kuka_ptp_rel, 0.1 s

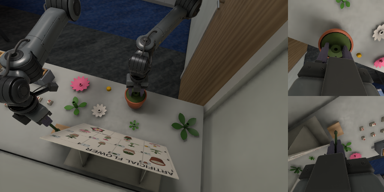R joints 3 1 13 88 -6 -91 27, 442 -329 177, 0 0 -100, -55 -84 0, 10. L joints -9 2 -44 87 25 -78 17, 269 17 99, 0 0 -100, -5 -100 0, 45. Torso joints 706. Base. Camera 671 -39 731, -52 13 -85, 7 99 11

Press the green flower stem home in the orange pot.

R: GRIP(0.2)
L: GRIP(45.8)
